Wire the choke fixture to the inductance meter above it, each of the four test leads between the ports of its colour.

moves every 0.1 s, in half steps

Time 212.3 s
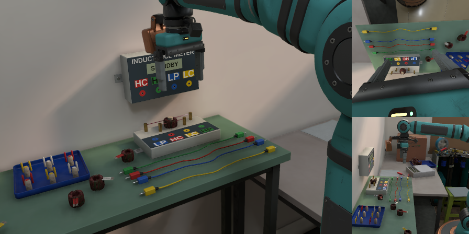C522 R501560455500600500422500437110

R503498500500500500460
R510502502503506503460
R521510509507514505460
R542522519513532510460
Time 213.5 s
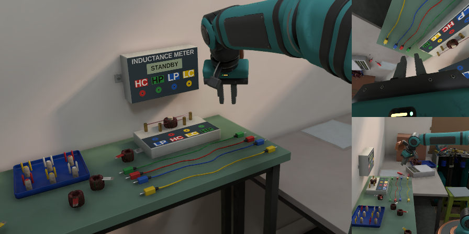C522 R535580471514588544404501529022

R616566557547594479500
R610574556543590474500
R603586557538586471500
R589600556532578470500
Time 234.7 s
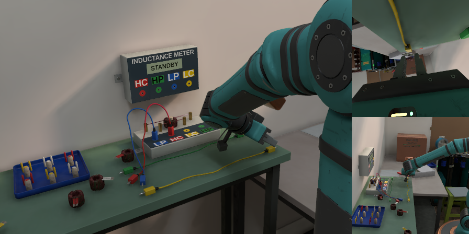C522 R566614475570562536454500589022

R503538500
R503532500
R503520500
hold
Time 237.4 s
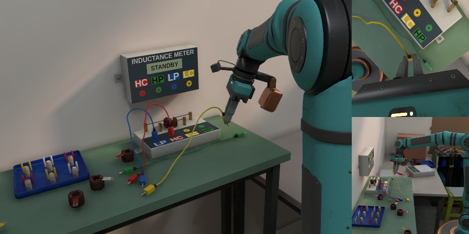C522 R532600491462592504506498600013

R381514548507562549500
R384518540507548536500
R392518533506536526500
R410516526503524516500
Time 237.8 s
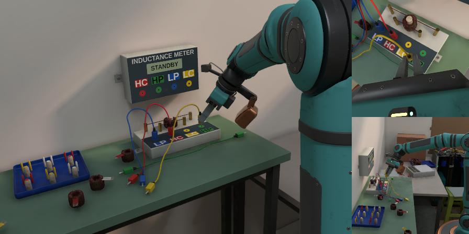C522 R513602498445581521535499594013

R430512520502514509500
R455508512
hold
hold
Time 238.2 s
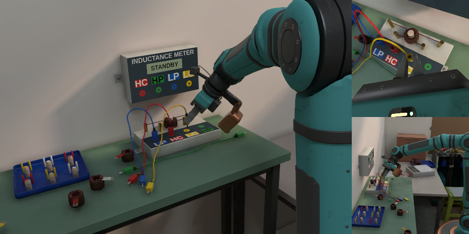C522 R504604501444579525540500591013

hold
hold
R502500499
hold
R502500499
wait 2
R502504499
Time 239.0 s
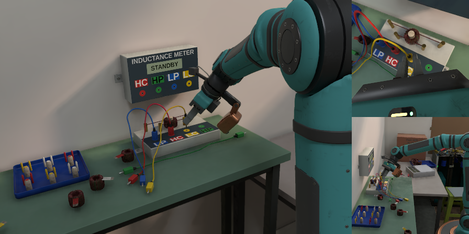C522 R503604501444579525540500591013

R503510497500502500500
R503516497
R502520499
R503524500499500498500
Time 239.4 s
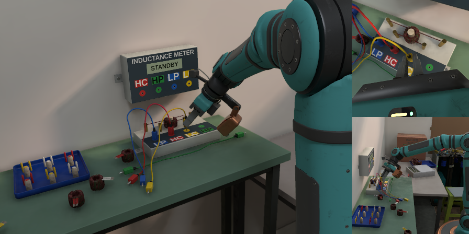C522 R504606501444578526541499591013

R500534500497500497500
R500542500496500495500
R500540497496500495500
R502498499500500500500
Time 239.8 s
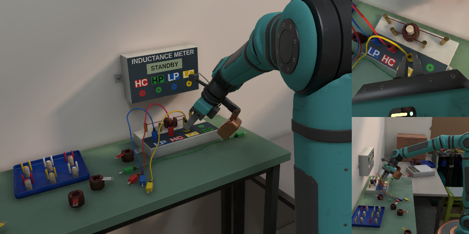C522 R504609501445579526541499591013

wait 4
R502496499
hold
R502494499
hold
hold
R502498499
hold
hold
R502498499500500500500
hold
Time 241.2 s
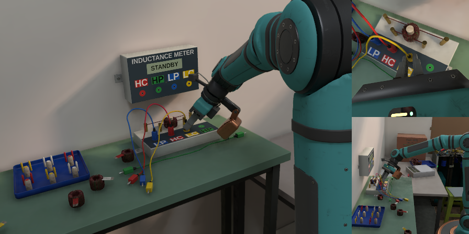C522 R504609501445579526541499591013

hold
hold
hold
R502498499500500500510
R502498499500500500509
